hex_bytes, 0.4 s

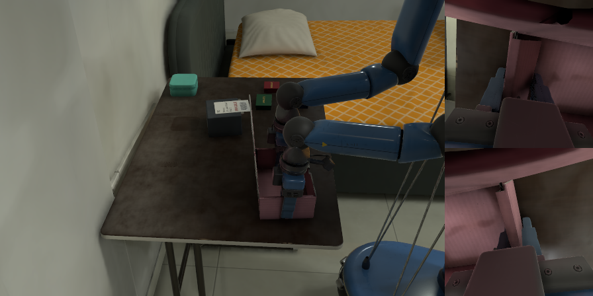R 130 811 1088, -11 99 0, 2 0 100, 14. L 127 802 892, -10 99 -1, 2 1 100, 42. Camera 828, -3 57 82, 100 4 0

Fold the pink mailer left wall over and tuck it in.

800800800800800800DE8803799810800800800FA8
